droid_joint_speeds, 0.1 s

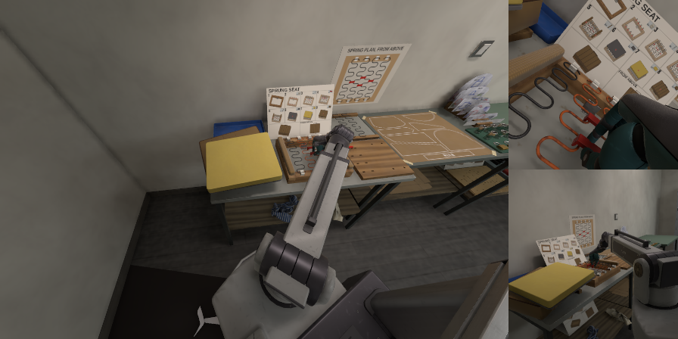R joints 61 95 43 22 -66 -40, 410 -488 879, 0 0 -100, 91 -42 0, 0, tips 16 41 121, 17 63 122, 6 35 84, -8 30 74, -17 31 65. Torso joints 533. Base. Camera 19 129 1509, 55 -34 -76, -52 -85 0

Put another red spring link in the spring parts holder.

[0.04, 0.12, 0.039, 0.00, -0.13, 0.01, 1.00, 0.000, 0.000, 0.000, 0.000, 0.000, 0.000, 0.000, -0.004, -0.010, 0.000, -0.003, -0.010, 0.003, -0.003, -0.013, 0.000, 0.000, 0.000, 0.00]
